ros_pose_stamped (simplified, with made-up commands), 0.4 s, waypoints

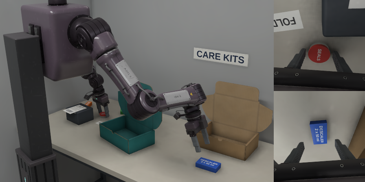R 479 -385 98, 9 -33 -94, 96 29 0, 77. L 450 358 22, 17 0 -99, 0 100 0, 68. Base. Camera -562 -1294 832, 57 75 -33, 79 -61 -3
right_pose: {position: {x: 0.4793, y: -0.3851, z: 0.0982}, orientation: {x: 0.587, y: 0.791, z: -0.104, w: 0.137}}
right_gripper: {position: 0.0773}
left_pose: {position: {x: 0.4501, y: 0.3582, z: 0.0221}, orientation: {x: 0.000, y: 0.996, z: -0.001, w: 0.085}}
left_gripper: {position: 0.0678}
base: {forward: 0.0000, left: 0.0000, turn_left: 0.000}

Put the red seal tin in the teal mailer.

right_pose: {position: {x: 0.4790, y: -0.3851, z: 0.0983}, orientation: {x: 0.587, y: 0.791, z: -0.105, w: 0.137}}
left_pose: {position: {x: 0.4512, y: 0.3580, z: 0.0172}, orientation: {x: 0.000, y: 0.996, z: 0.003, w: 0.087}}
left_gripper: {position: 0.0618}
